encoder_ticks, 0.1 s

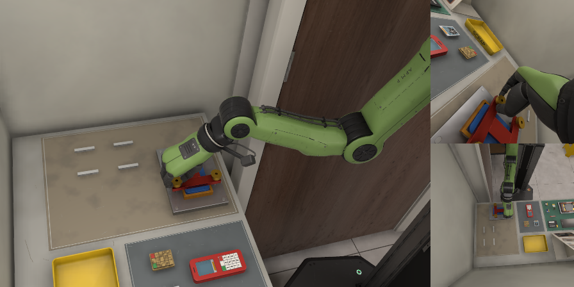R joints 20 -3 89 -69 -24, 603 -135 879, 10 -19 -98, 94 34 2, 8, tips 13 30 124, 17 62 126, 6 44 70, -10 40 61. Torso joints 773. Base. Camera 670 477 1706, -15 -65 -74, -99 10 11
2275,2010,3059,1265,1774,8,13,30,124,17,62,126,6,44,70,-10,40,61,773,0,0,2048

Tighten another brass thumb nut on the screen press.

2282,2022,3055,1244,1933,0,18,56,114,21,34,113,7,44,67,-10,40,58,773,0,0,2048
